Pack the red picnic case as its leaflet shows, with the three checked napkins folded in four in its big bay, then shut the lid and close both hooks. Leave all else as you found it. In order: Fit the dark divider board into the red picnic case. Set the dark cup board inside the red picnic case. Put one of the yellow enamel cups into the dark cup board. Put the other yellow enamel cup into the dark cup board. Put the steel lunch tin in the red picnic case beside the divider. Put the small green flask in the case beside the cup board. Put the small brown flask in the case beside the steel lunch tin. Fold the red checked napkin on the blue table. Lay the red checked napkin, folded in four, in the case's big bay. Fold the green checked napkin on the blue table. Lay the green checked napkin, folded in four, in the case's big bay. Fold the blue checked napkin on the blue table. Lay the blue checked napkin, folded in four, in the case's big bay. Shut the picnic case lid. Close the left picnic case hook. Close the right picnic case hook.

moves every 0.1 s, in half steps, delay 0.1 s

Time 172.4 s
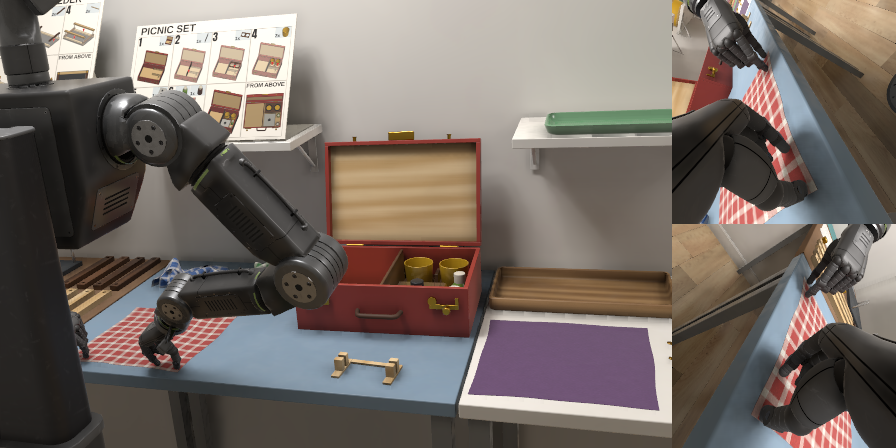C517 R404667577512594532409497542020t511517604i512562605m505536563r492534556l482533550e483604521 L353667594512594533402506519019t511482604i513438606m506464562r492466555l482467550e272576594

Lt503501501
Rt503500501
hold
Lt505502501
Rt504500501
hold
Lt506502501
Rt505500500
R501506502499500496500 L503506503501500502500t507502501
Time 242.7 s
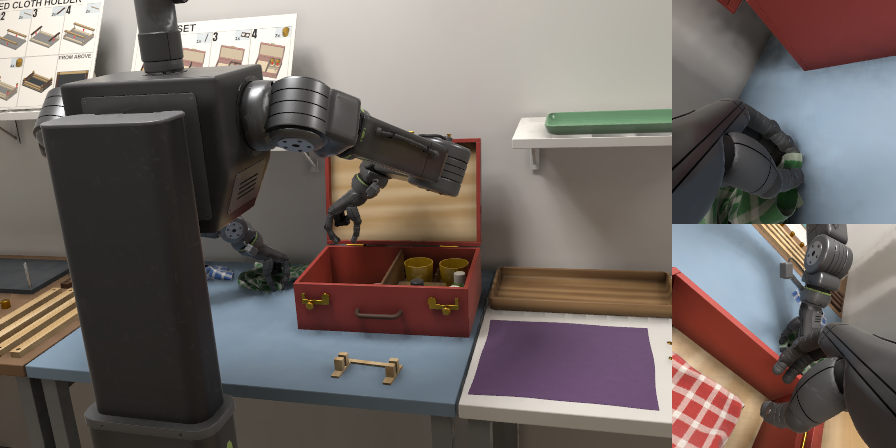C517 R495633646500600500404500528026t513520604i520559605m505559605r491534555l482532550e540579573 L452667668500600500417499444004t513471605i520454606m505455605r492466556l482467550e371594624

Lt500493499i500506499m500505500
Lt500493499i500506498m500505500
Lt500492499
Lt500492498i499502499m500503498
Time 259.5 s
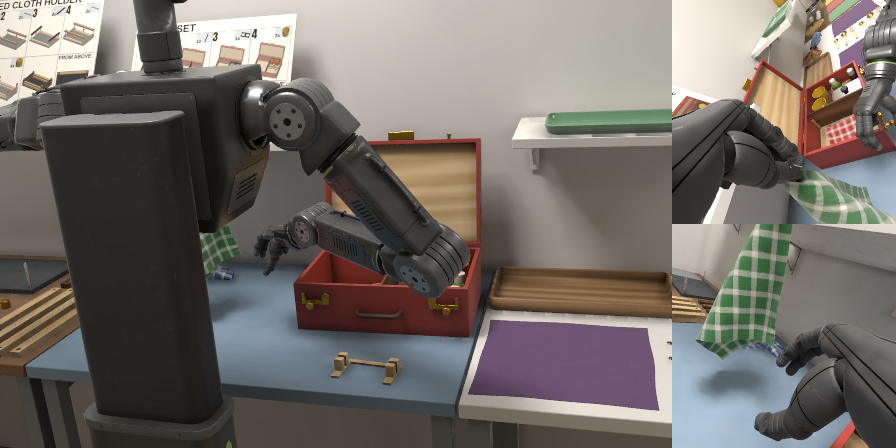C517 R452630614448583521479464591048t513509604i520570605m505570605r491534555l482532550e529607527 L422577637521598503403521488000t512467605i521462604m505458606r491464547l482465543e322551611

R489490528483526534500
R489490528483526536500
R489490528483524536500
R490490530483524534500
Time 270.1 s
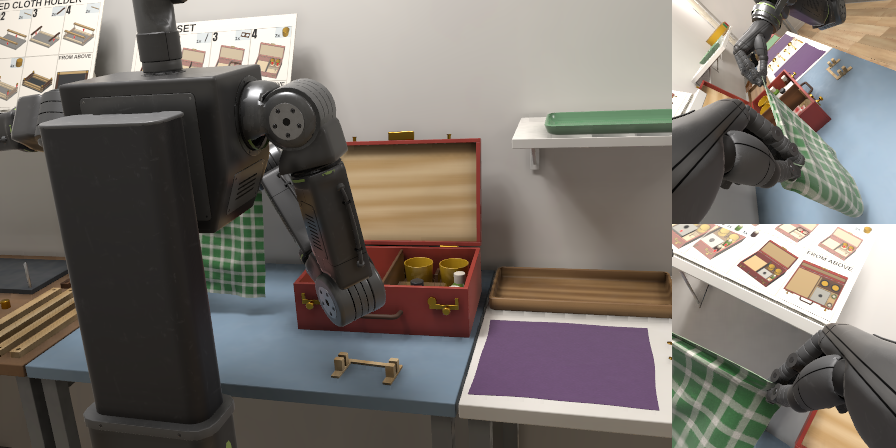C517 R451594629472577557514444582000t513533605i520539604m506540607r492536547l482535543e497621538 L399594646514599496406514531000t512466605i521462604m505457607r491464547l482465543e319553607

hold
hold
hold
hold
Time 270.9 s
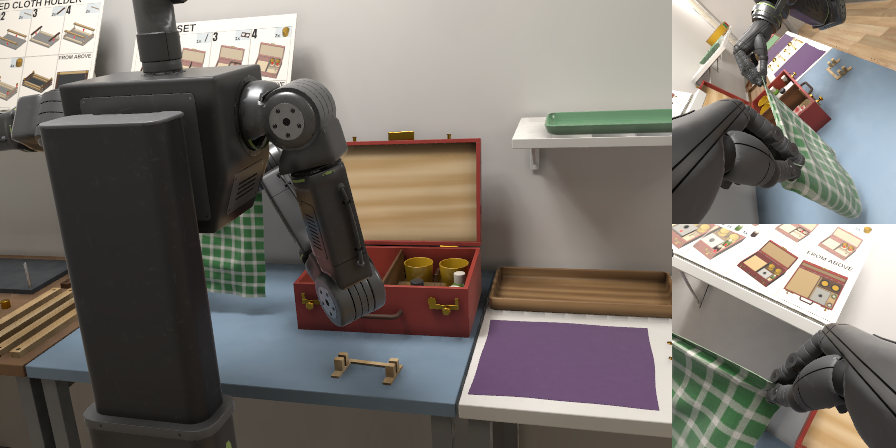C517 R451594629472577557514444582000t513533605i520539604m506540607r492536547l482535543e497621538 L399594646514599496406514531000t512466605i521462604m505457607r491464547l482465543e319553607

hold
hold
hold
hold
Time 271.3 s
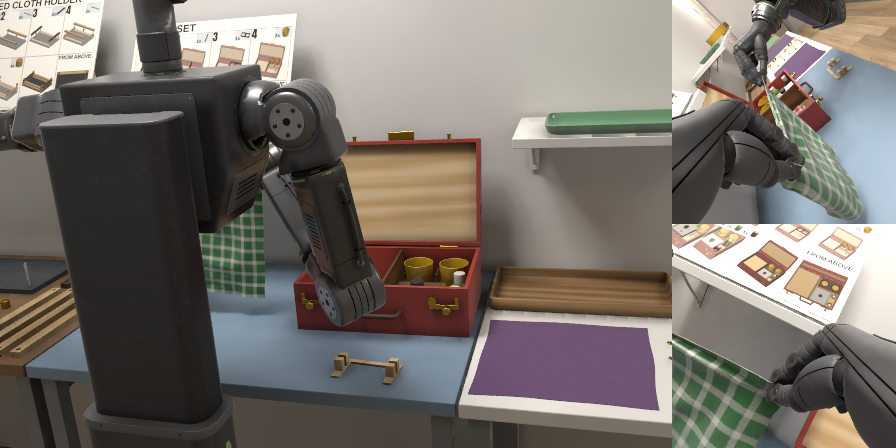C517 R451594629472577557514444582000t513533605i520539604m506540607r492536547l482535543e497621538 L399594646514599496406514531000t512466605i521462604m505457607r491464547l482465543e319553607

hold
hold
hold
hold
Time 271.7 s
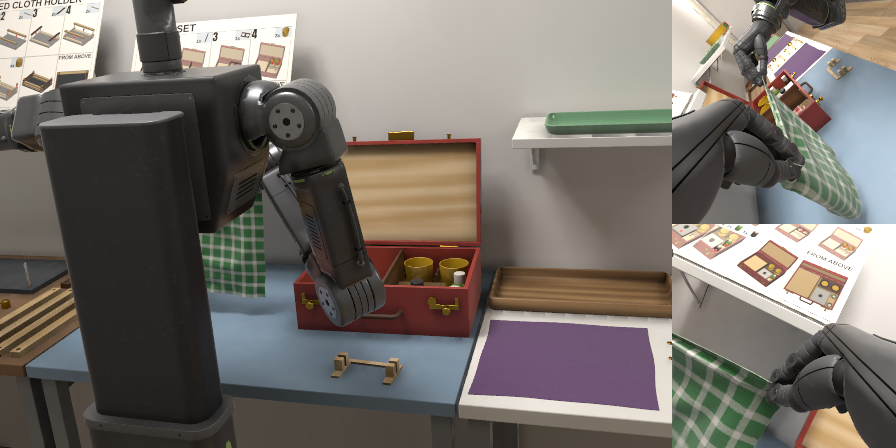C517 R451594629472577557514444582000t513533605i520539604m506540607r492536547l482535543e497621538 L399594646514599496406514531000t512466605i521462604m505457607r491464547l482465543e319553607

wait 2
R504500499 L502498501
R505500503 L504500505
R507500510 L507500510
R507500517e509496518 L511500518
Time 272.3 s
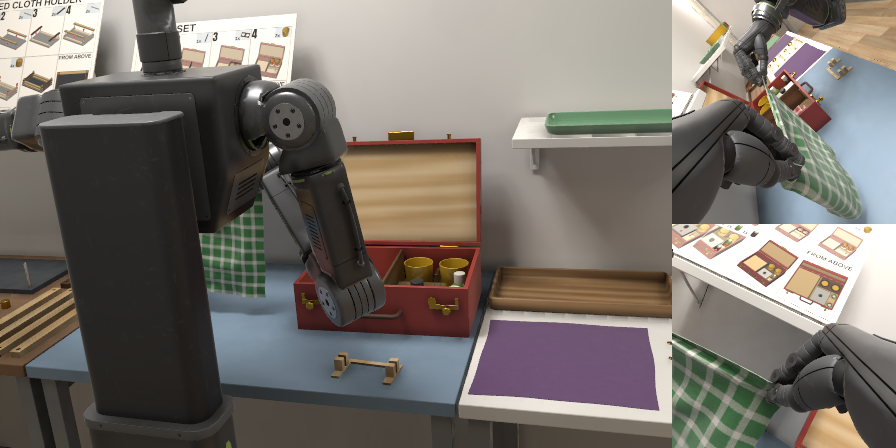C517 R452594630472577557514444582000t513533605i520539604m506540607r492536547l482535543e497620538 L399595646514599496406514531000t512466605i521462604m505457607r491464547l482465543e319553607

R508502523e510496522 L514502521
R509502524e510496522 L515502523
R508502521e507498517 L513502517
R504502515e504498513 L510500512
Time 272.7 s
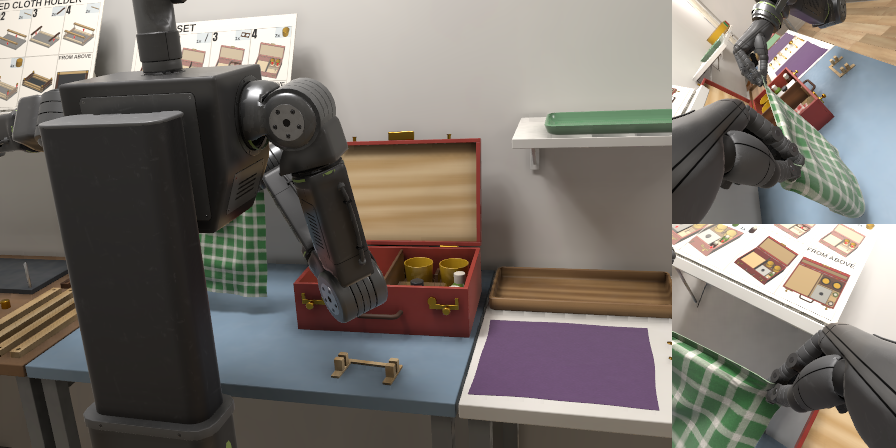C517 R453595633472577557514444582000t513533605i520539604m506540607r492536547l482535543e499620541 L401595650513599496406514531000t512466605i521462604m505458607r491464547l482465543e321555610

hold
L502498501
L502498499
hold
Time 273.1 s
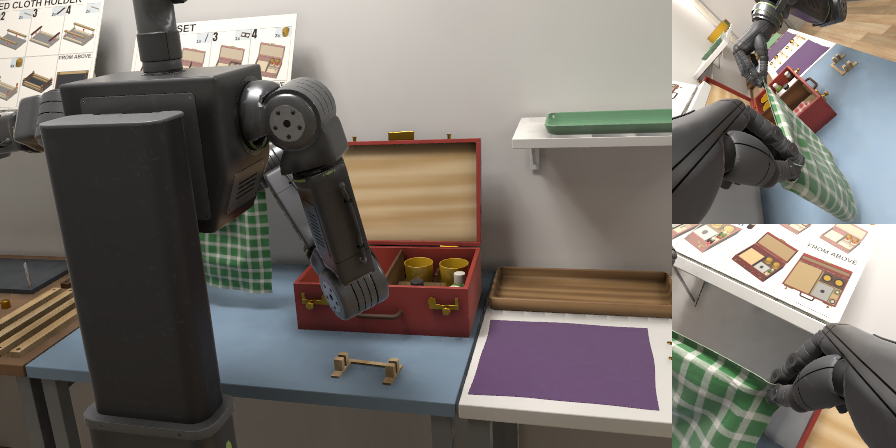C517 R453595635472577557514444582000t513533605i520539604m506540607r492536547l482535543e499620542 L401595651513599496406514531000t512466605i521462604m505458607r491464547l482465543e322555611

hold
hold
hold
hold
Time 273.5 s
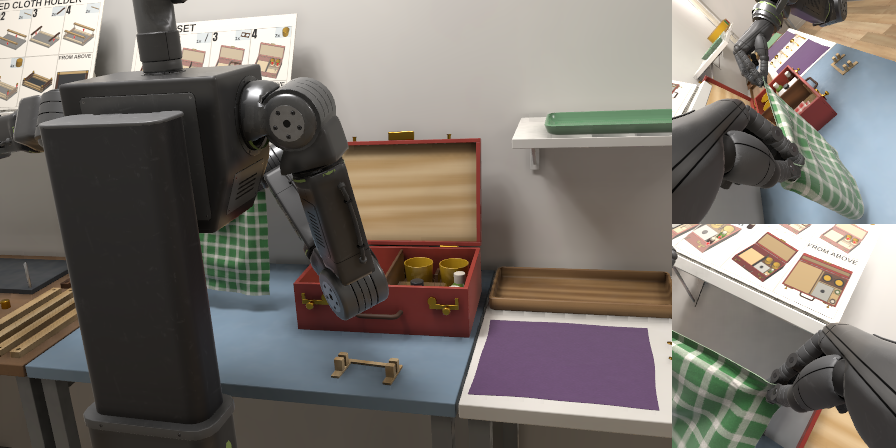C517 R453595635472577557514444582000t513533605i520539604m506540607r492536547l482535543e499620542 L402595651513599496406514531000t512466605i521462604m505458607r491464547l482465543e322555611

R503498497
L503498497
R508498498 L506498498 B499502500
R510498499 L510498499 B498504500
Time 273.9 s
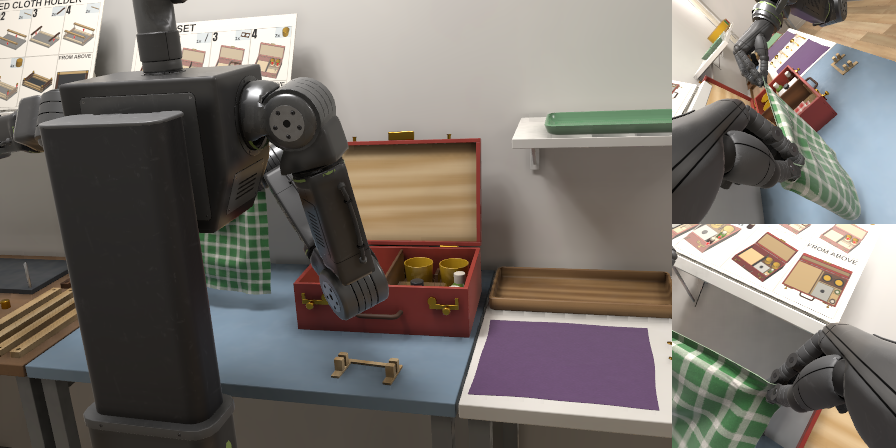C517 R453595635472577557514444582000t513533605i520539604m506540607r492536547l482535543e499620542 L402595651513599496406514531000t512466605i521462604m505458607r491464547l482465543e322555611

R513498501 L513498501 B497505500
R515498502 L515498502 B496506500
R521500502 L521498502 B495507500
R526500503 L526498503 B494508500
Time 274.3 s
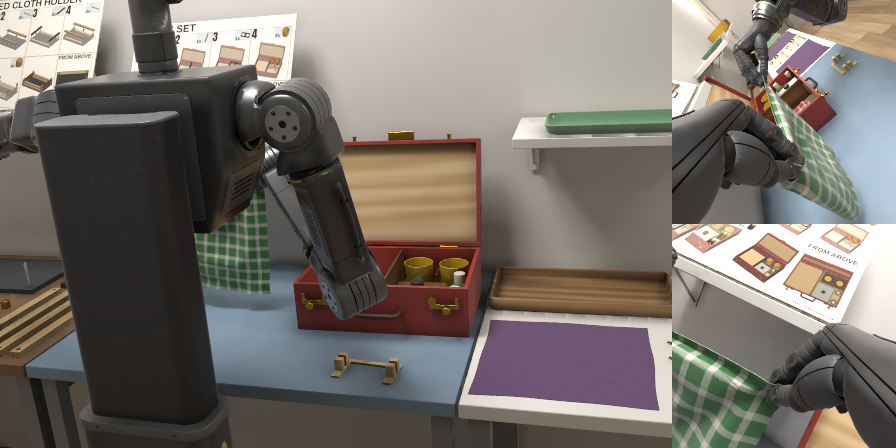C517 R452595635472577557514444582000t513533605i520539604m506540607r492536547l482535543e498619541 L401595651513599496406514531000t512466605i521462604m505458607r491464547l482465543e321556612

R528498504 L528498504 B494509500
R533498505 L531498506 B494510500
R535498507 L533498507 B493511500
R537500506 L538500508 B492512500
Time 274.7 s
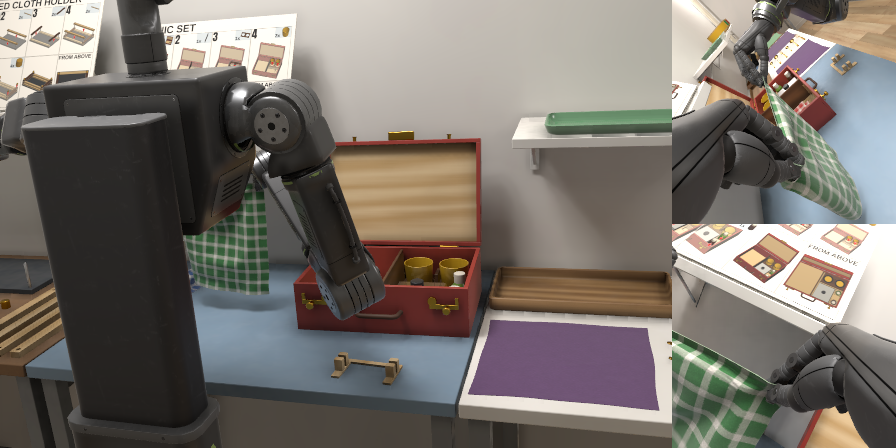C517 R452595635472577557514444582000t513533605i520539604m506540607r492536547l482535543e497618540 L401595651513599496406514531000t512466605i521462604m505458607r491464547l482465543e319558614

R539498506 L540498507 B491513500
R541498505 L541498505e526504526 B491514500
R544498508 L541498507 B491514500
R544500510 L544498508 B491514500
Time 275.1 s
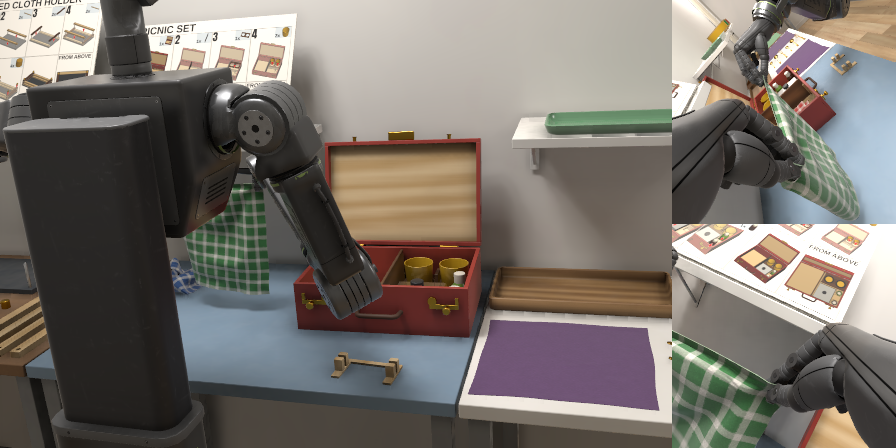C517 R452595634472577557514444582000t513533605i520539604m506540607r492536547l482535543e496617538 L400595651513599496406514531000t512466605i521462604m505458607r491464547l482465543e316559616

R547500512 L544500510 B491515500
R546498510 L546498510 B491515500
R546498510 L546498510 B491515500
R544498508 L544498508 B490514500
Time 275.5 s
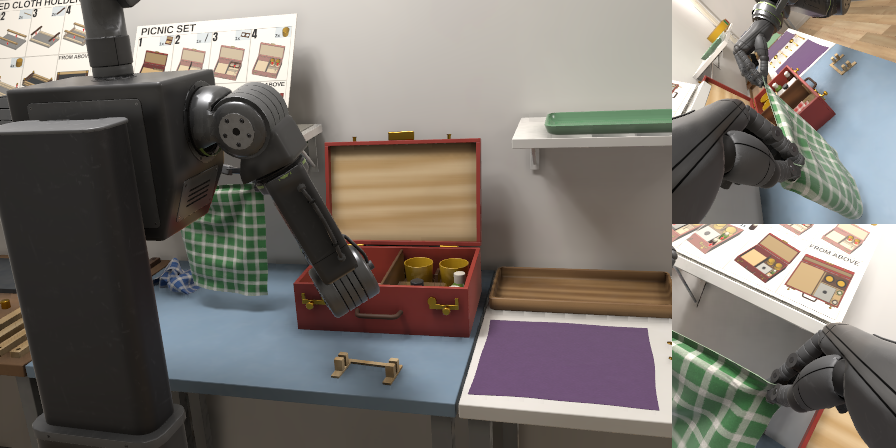C517 R452595635472577557514444582000t513533605i520539604m506540607r492536547l482535543e494614536 L400595651513599496406514531000t512466605i521462604m505458607r491464547l482465543e315560619

R546498508 L544498508 B490515500
R546498508 L544498508 B491514500
R544498508 L544498508 B492514500
R543500511 L543500511 B492513500
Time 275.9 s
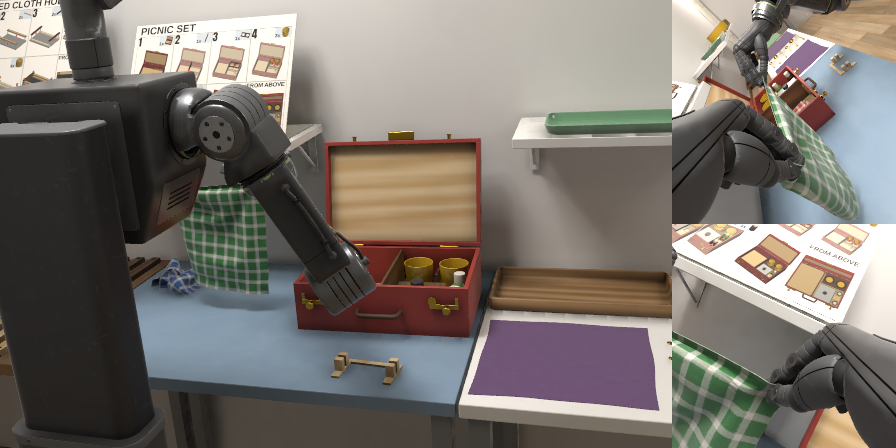C517 R451595634472577557514444582000t513533605i520539604m506540607r492536547l482535543e493612533 L400595651513599496406514531000t512466605i521462604m505458607r491464547l482465543e313562620

R542500509 L542500509 B492513500
R537498506 L537498506 B492512500
R535498505 L535498505 B493511500
R530498504 L530498504 B493510500
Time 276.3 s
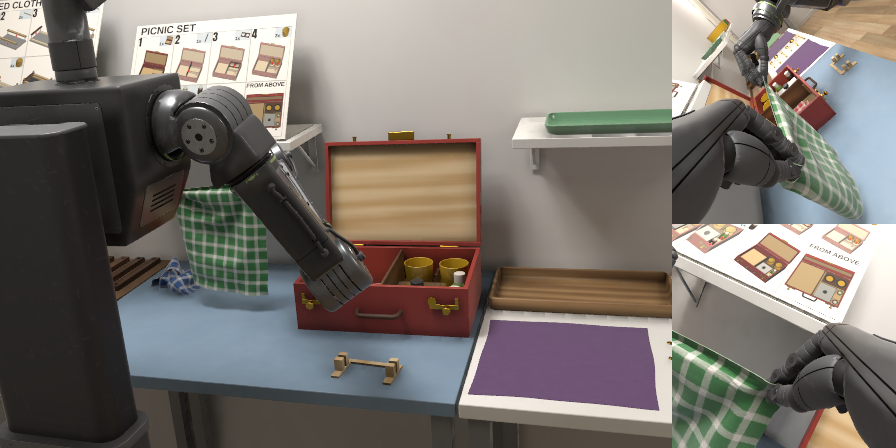C517 R452595635472577557514444582000t513533605i520539604m506540607r492536547l482535543e491609531 L401595651513599496406514531000t512466605i521462604m505458607r491464547l482465543e313562622

R531498506 L529498506 B494509500
R528498504 L526498505 B495507500
R524498504 L522498504 B496506500
R519500503e518488499 L519500503 B497505500
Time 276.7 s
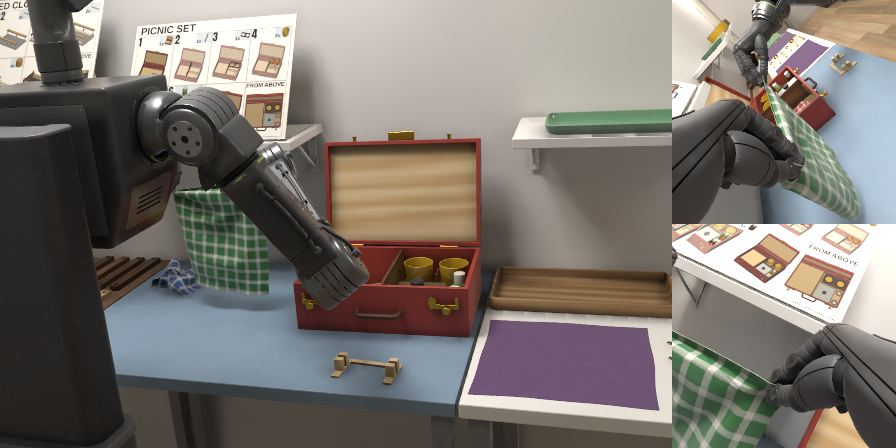C517 R452595635472577557514444582000t513533605i520539604m506540607r492536547l482535543e491607529 L401595651513599496406514531000t512466605i521462604m505458607r491464547l482465543e313563623

R515500502 L515498500 B497504500
L508498500 B498503500
R506498498 L506498498
R503498497
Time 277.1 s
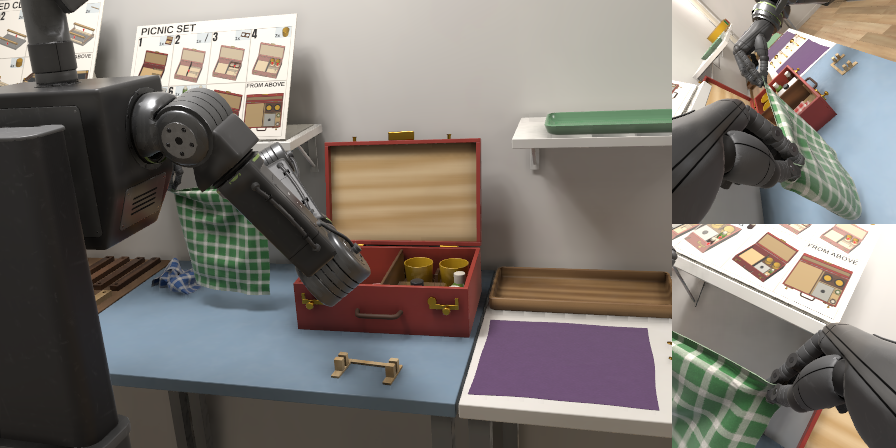C517 R453595635472577557514444582000t513533605i520539604m506540607r492536547l482535543e491606528 L401595651513599496406514531000t512466605i521462604m505458607r491464547l482465543e313563623

hold
hold
hold
hold
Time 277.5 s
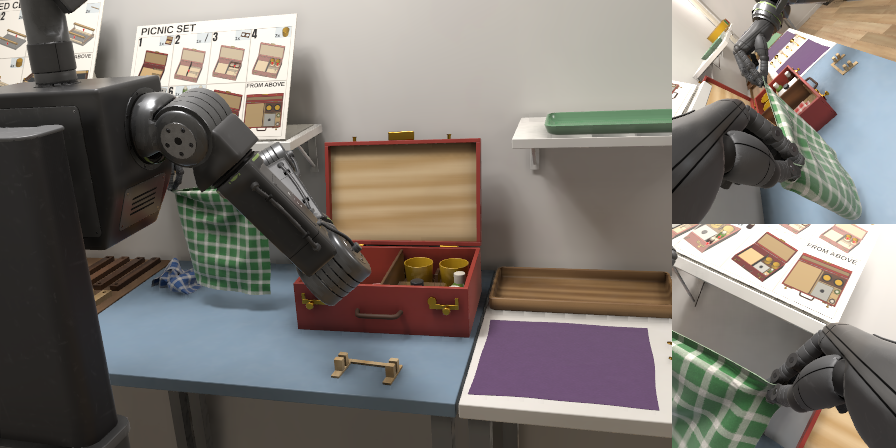C517 R453595635472577557514444582000t513533605i520539604m506540607r492536547l482535543e491606528 L402595651513599496406514531000t512466605i521462604m505458607r491464547l482465543e313563623

hold
R498504492 L498504492
R496512485498500501500 L495512483
R489526468496500499500 L489526468502500501500
R485538454493498498500 L483538453504500501500
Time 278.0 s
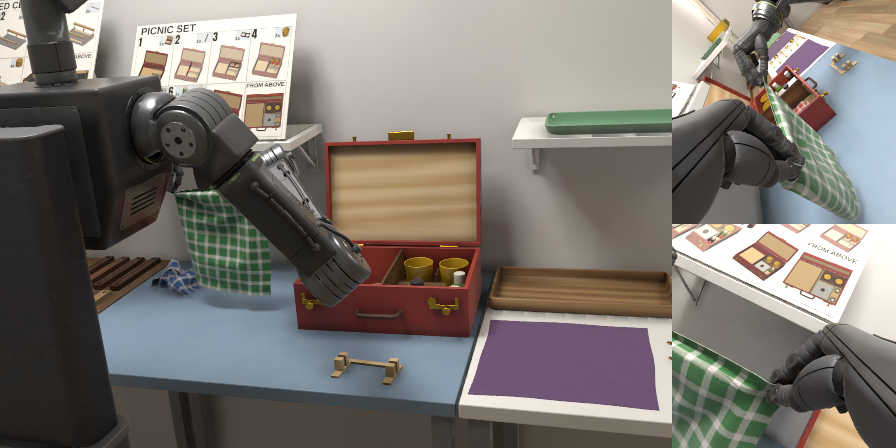C517 R452598633472578556514445583000t513533605i520539604m506540607r492536547l482535543e491607526 L401598649513599496406513531000t512466605i521462604m505458607r491464547l482465543e312564622

R480546443493498498500 L480546443505500503500
R481550439491498498500 L478550438505500503500
R480552437491498498500 L480552435505500503500
R480552437491498498500 L480554435505500503500
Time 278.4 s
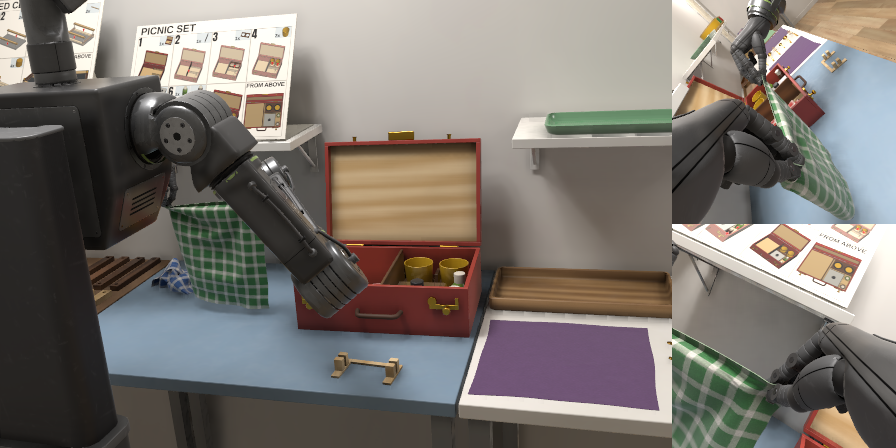C517 R449604625472580553513448585000t513533605i520539604m506540607r492536547l482535543e489608517 L398604641512599499406512531000t512466605i521462604m505458607r491464547l482465543e306566618

R481554439491498498500 L480556437504500501500
R481554439491498498500 L480556437504500501500
R481556441491498498500 L481556439504500501500
R481558441491498498500 L481558439505500503500
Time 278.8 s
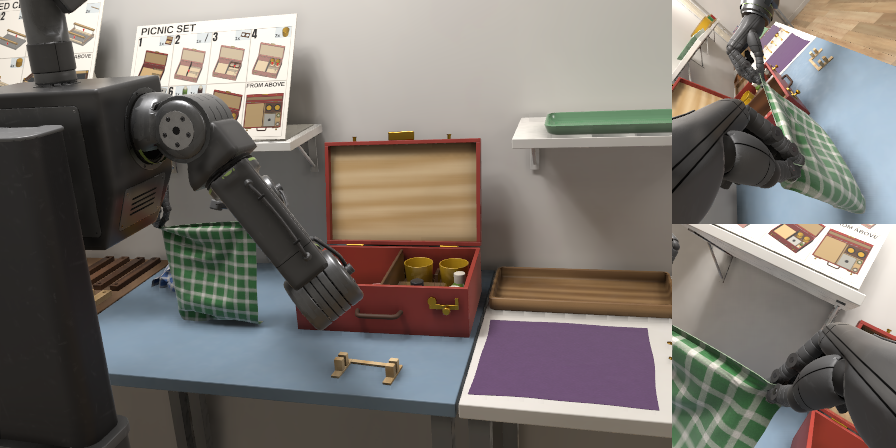C517 R446613615473583549512452587000t513533605i520539604m506540607r492536547l482535543e487607507 L395613632511599502405510531000t512466605i521462604m505458607r491464547l482465543e300569614

R482560443491498498500 L481558441505500503500
R482560443491498498500 L481560441505500503500
R482560443491498496500 L481560441507500502500e479508477
R482560443491498496500 L481560441
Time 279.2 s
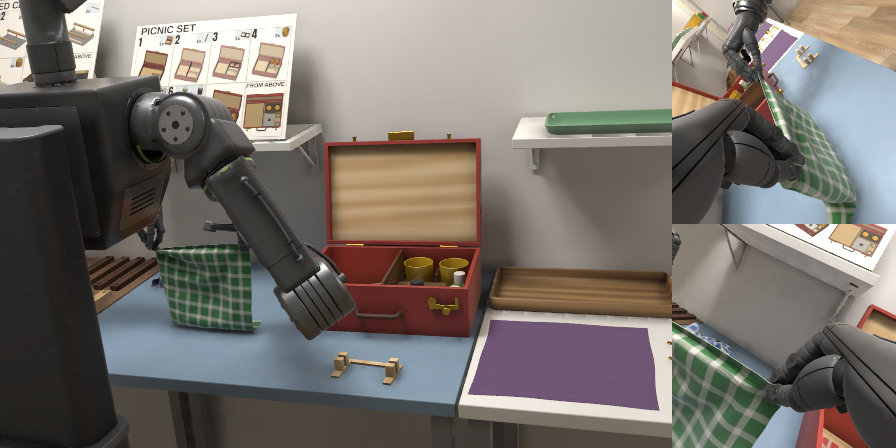C517 R444622607473585545510456589000t513533605i520539604m506540607r492536547l482535543e483606498 L392623623510599504405508531000t512466605i521462604m505458607r491464547l482465543e296571610

R482560443491498496500 L483558440507500502500
R482560443491498498500 L483558440
R482560445489498499500 L483560440505500503500
R482560445489498499500 L481560441505500503500
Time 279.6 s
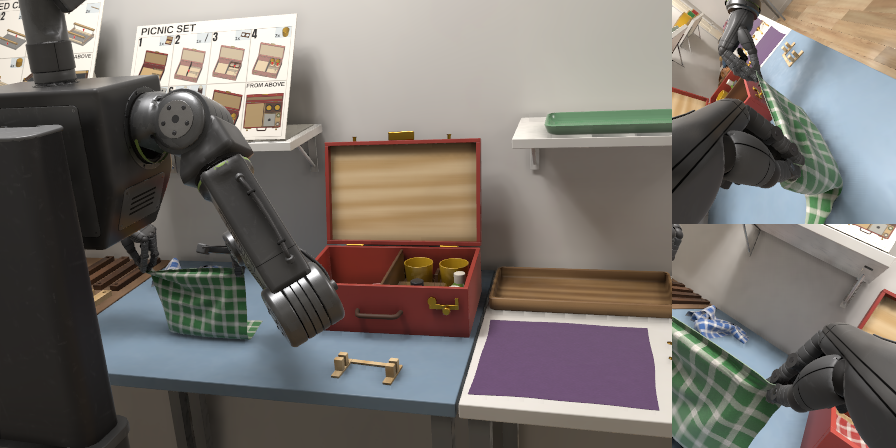C517 R441632598474587541509460591000t513533605i520539604m506540607r492536547l482535543e480605490 L390632614509599507405506531000t512466605i521462604m505458607r491464547l482465543e294573606

R482560445489498499500 L482562443507500502500
R482560445491498498500 L482562443507500502500
R482562445491498498500 L484562442
R483562447491498498500 L482562443505500503500
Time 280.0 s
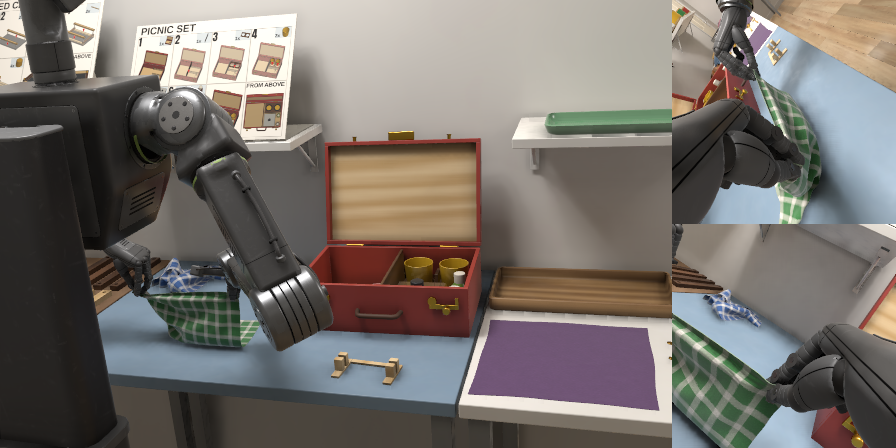C517 R438641590474590536508465593000t513533605i520539604m506540607r492536547l482535543e476603483 L387642606508599510405504531000t512466605i521462604m505458607r491464547l482465543e292576602

R483562447491496498500 L484562444507498502500
R483564447489496497500 L482562445
R483564447 L485562446507500502500
R483562447491498498500 L483562447505500503500
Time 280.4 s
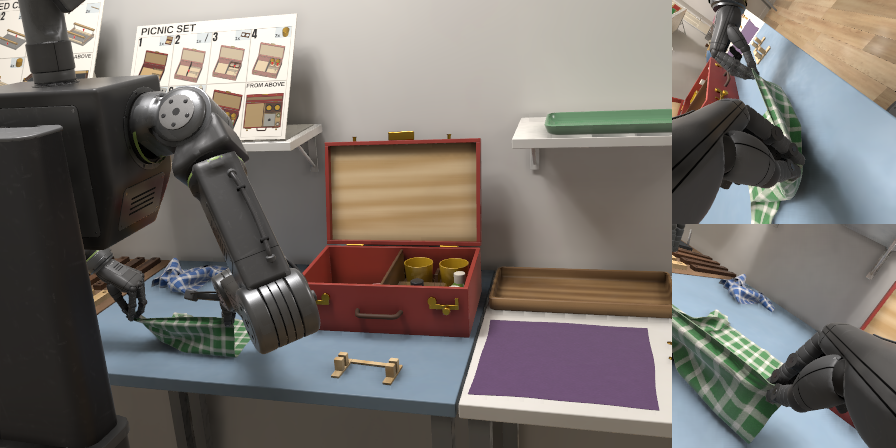C517 R435651582475592531506469595000t513534605i520539604m506540607r492536547l482535543e472601478 L384651598507599513405502531000t512466605i521462604m505458607r491464547l482465543e291581597

R484560451491498498500 L485560448505500503500
R484556452 L484556451
R487548460493500498500 L486548458504500501500
R490540465 L490540465
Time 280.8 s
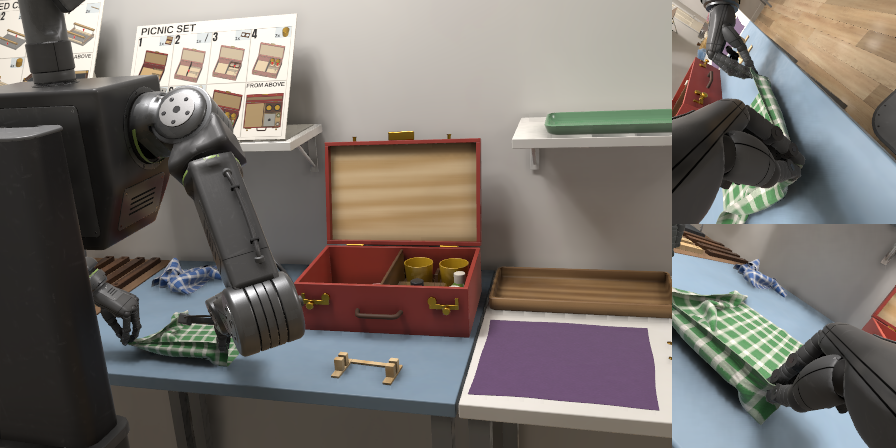C517 R433660575475593528505473596000t513534605i520539604m506540607r492536547l482535543e467600475 L382660590506599516405501531000t512466605i521462604m505458607r491464547l482465543e291586592

R493528475 L492528473
R495518483 L495520483
R499510490
hold
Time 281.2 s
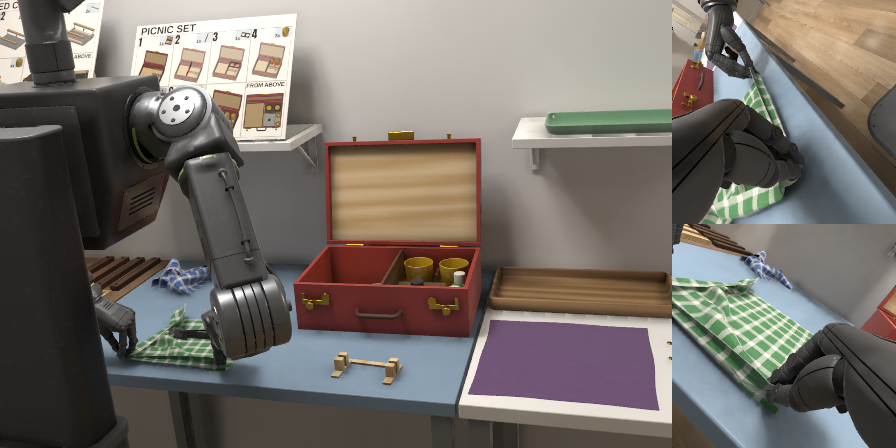C517 R432664571476593527505474596000t513534605i520539604m506540607r492536547l482535543e465600473 L381664587506598517405501531000t512466605i521462604m505458607r491464547l482465543e291588590

hold
R499500498 L499500498
hold
hold
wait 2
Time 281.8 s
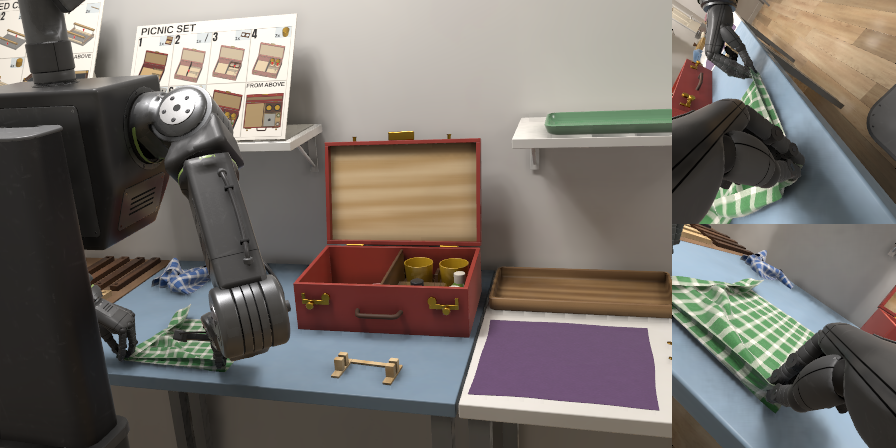C517 R432664571476593527505474596000t513534605i520539604m506540607r492536547l482535543e464600473 L381664587506598516405500531000t512466605i521462604m505458607r491464547l482465543e291588590

R500500500
L499500502
hold
R500500500
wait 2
Lt502480491i496506497m499511493
Lt501494497i499497501m500499497r500500502l501502502
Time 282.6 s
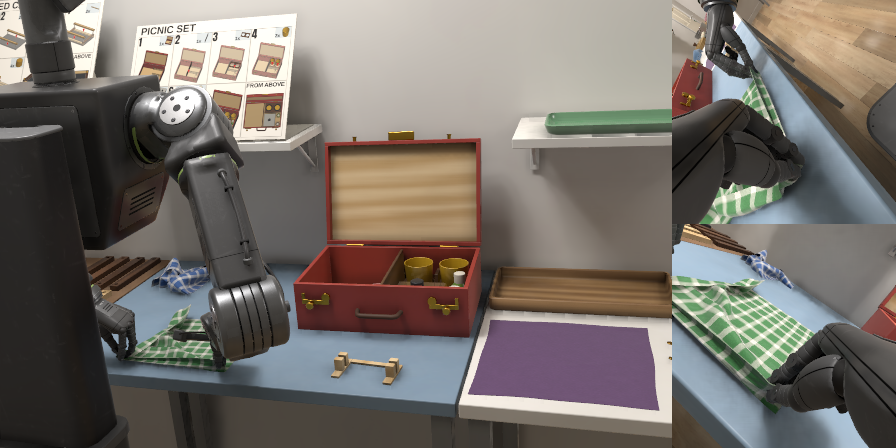C517 R432664571476593527505474596000t513534605i520539604m506540607r492536547l482535543e464600473 L381665587506598516405500531000t512466605i521462604m505458607r491464547l482465543e291588590

Lt500511499i500483502m501486499r500503505l500501504
Lt501517500i500480501m502483499r500502507l500501504
Lt500519500i499481500m501483500l500501503
Lt500510500i499490499m500492500r500500504l500500501
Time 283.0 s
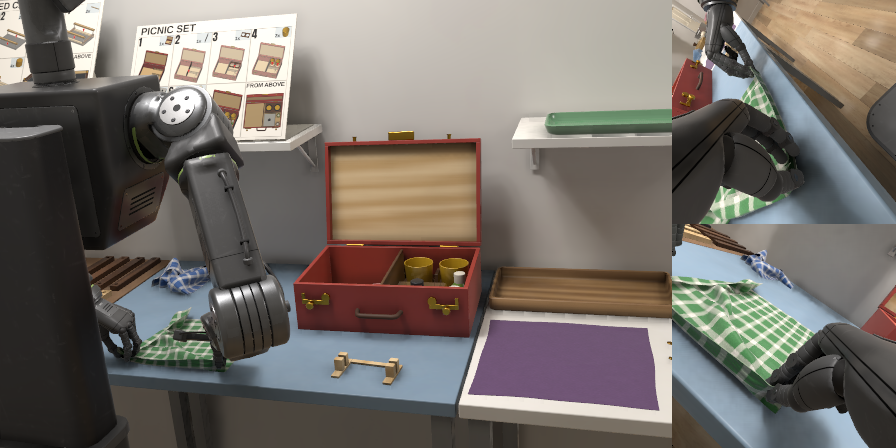C517 R432664571476593527505474596000t513534605i520539604m506540607r492536547l482535543e464600473 L381665587506598517405500531029t512481604i520440606m506439605r492466554l482467547e291588590

Lr500500502l500500501
Ll500500501
Lm500501500
Li500501500l501500501
Ll501500501
hold
Ll500500501
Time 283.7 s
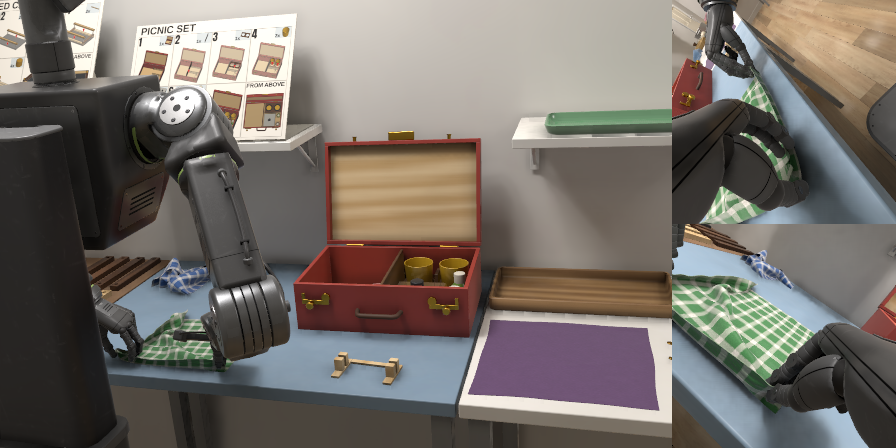C517 R432664571476593527505474596000t513534605i520539604m506540607r492536547l482535543e464600473 L381665587506598517405500531031t513483604i520439605m505439605r492466556l482467550e291588590

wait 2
R499494504 L499496498t500506500i500493500m500494500
R499486513 L498490499t500508500i500491500m500491500
R501472525502498499500 L496480499
R501458539e528512525 L492472502
R500444552504500501500e532516532 L491464507500498500500
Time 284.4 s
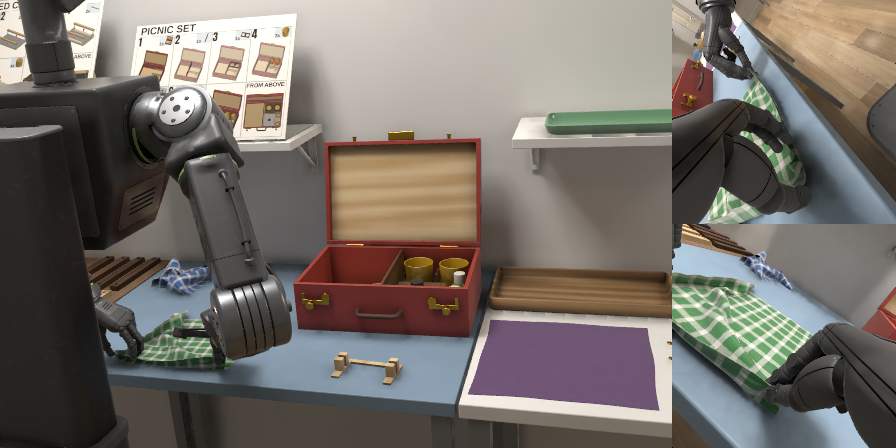C517 R432662574476593527505474596000t513534605i520539604m506540607r492536547l482535543e466601475 L380663587506598517405500531046t512490604i520431605m506431605r492466556l482467550e290586590

R499432563504500501500e530522541 L489458512498496499500
R498426567506500500500e528524546 L487460520497490497500
R499424569506500500500 L485462529496486493500
R499424569508500500500 L485468535495484491500
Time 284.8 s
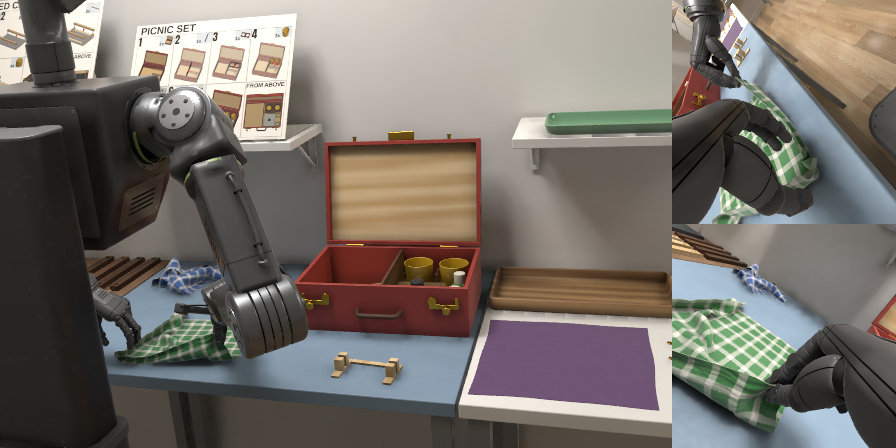C517 R432652583476593529505471596000t513534605i520539604m506540607r492536547l482535543e471604482 L378657589506599516404501528048t513491604i520431605m506430605r492466556l482467550e287582590

R499424569509500502500 L484470540493482490500
R497424569511498501500 L485472542493482490500
R495424570511498501500 L483474542493480490500
R495424570511498503500 L485474542493480490500
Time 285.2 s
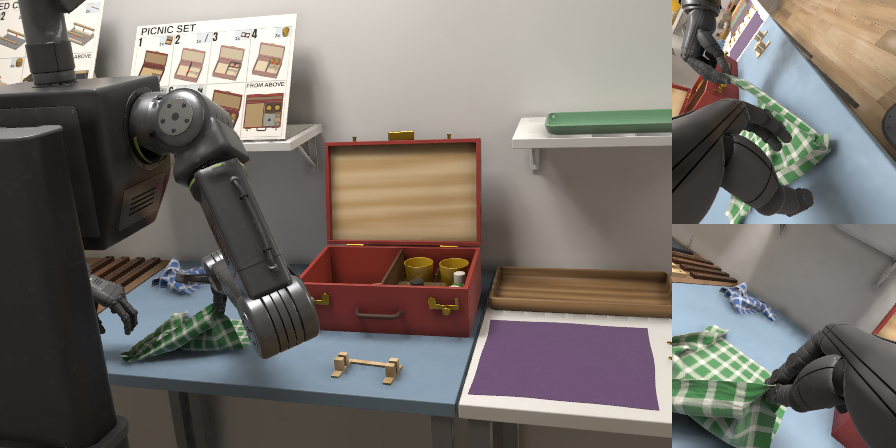C517 R431641594475591533505467594000t513534605i520539604m506540607r492536547l482535543e473609491 L376652595510599513402507519048t513491604i520431605m506430605r492466556l482467550e284576591

R495422570511500503500 L485474542493480490500
R497424569511500503500 L485474542495480489500
R495424570511498503500 L487474543495480489500
R495424570513498502500 L489474543495480489500
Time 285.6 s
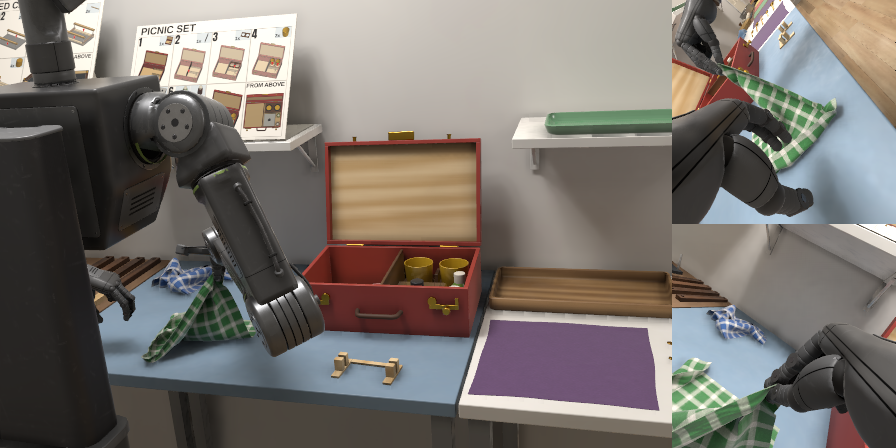C517 R430629605474589538505462592000t513534605i520539604m506540607r492536547l482535543e473613502 L374648602514598511401513508048t513491604i520431605m506430605r492466556l482467550e281571590

R495422570513498502500 L491474542495480489500
R497422569513500501500 L494474543495480489500
R497422569511500501500 L496476543495480489500
R496422568513500501500 L499476542497482488500
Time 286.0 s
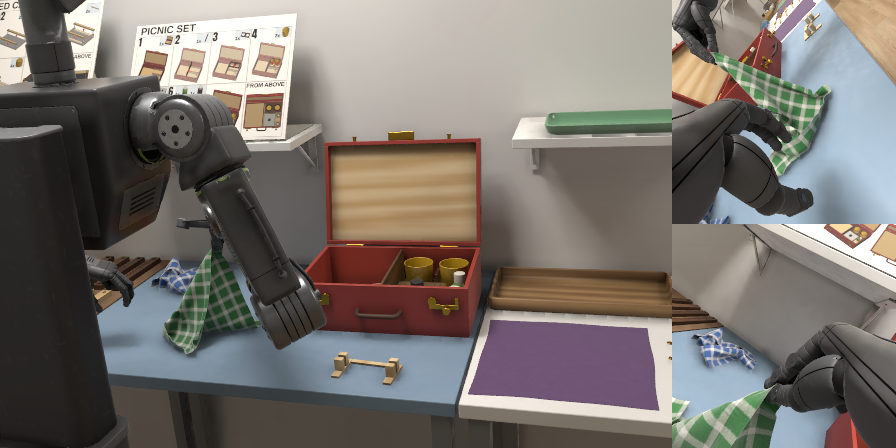C517 R430616618473586544504456590000t513534605i520539604m506540607r492536547l482535543e473616516 L373644609519598509402520495048t513491604i520431605m506430605r492466556l482467550e280568590

R497418563513498502500 L502476543497482488500
R498416559513498502500 L506478542496482487500
R498412552513498502500 L508478543496480487500
R499408548515500500500 L513480544498480486500
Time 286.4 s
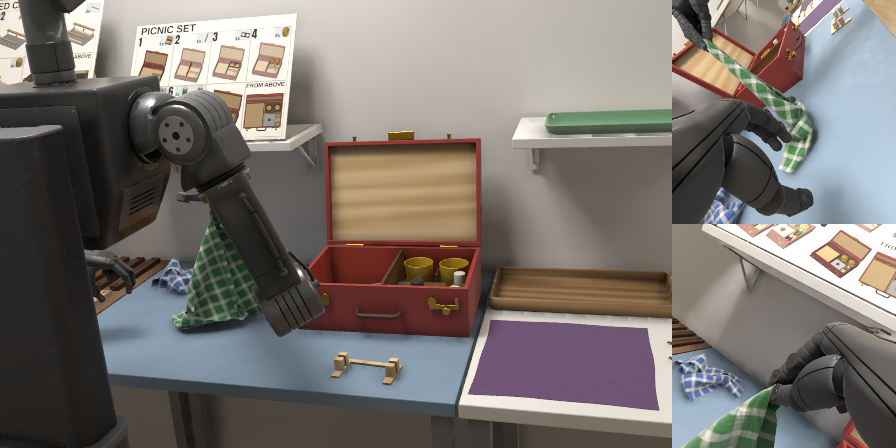C517 R429605627472583548504451587000t513533605i520539604m506540607r492536547l482535543e472616529 L373641615524597509404525487048t513491604i520431605m506430605r492466556l482467550e280566591

R499406542515500500500 L514480544498480486500
R500402537516500499500 L516480543499482488500
R500402531515500500500 L516482541499482488500
R501408527515500500500e504478574 L515482539499484488500
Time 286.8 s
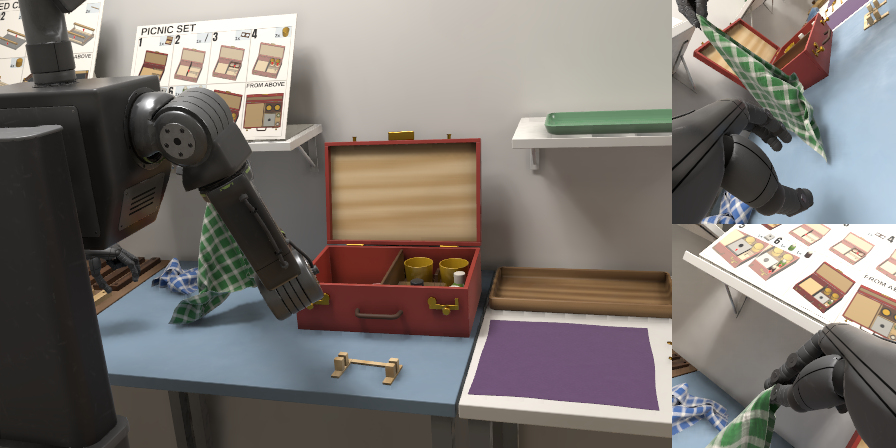C517 R429590634472579554504445583000t513533605i520539604m506540607r492536547l482535543e472614542 L375638622530595510408532477048t513491604i520431605m506430605r492466556l482467550e280568591

R502416522513500501500e504476565 L514484534499484488500
R502434516511500501500 L512486528500488492500
R501452510508500500500 L507490519500490494500
R501472504
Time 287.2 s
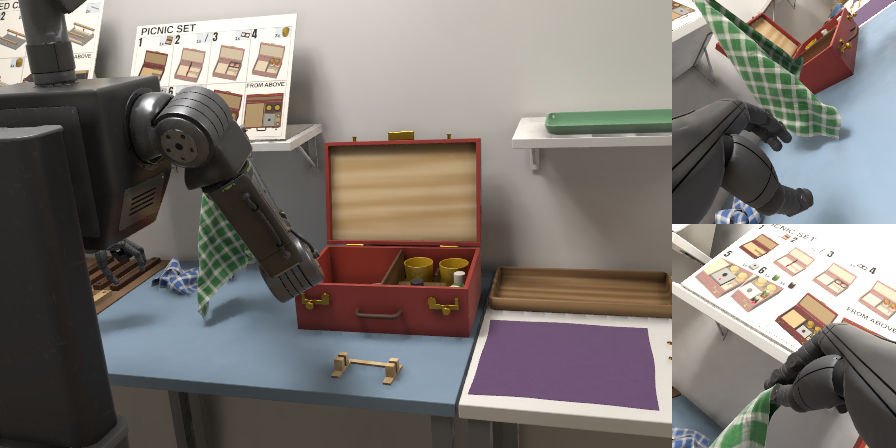C517 R429578639472576559504440580000t513533605i520538604m506540607r492536547l482535543e472611550 L378636628534593512412537469048t513491604i520431605m506430605r492466556l482467550e281570591

hold
L502498499
hold
hold
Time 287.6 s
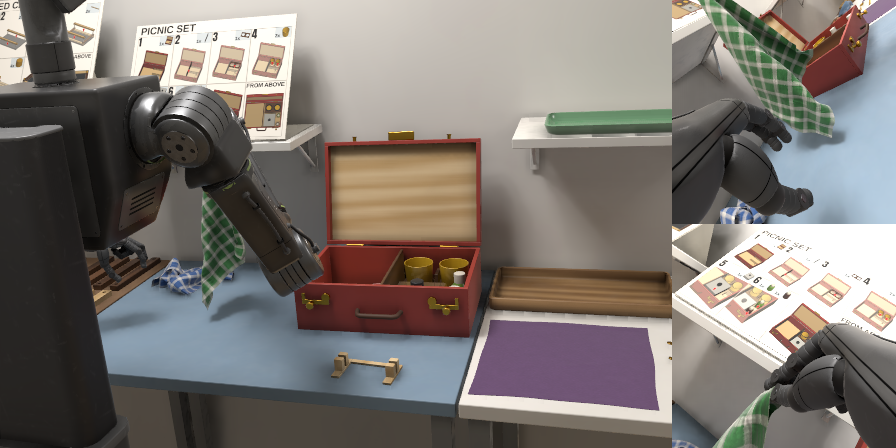C517 R429576639472575560504438579000t513533605i520538604m506540607r492536547l482535543e472611552 L378635629535593513413538468048t513491604i520431605m506430605r492466556l482467550e281571590

hold
hold
L503498495
hold
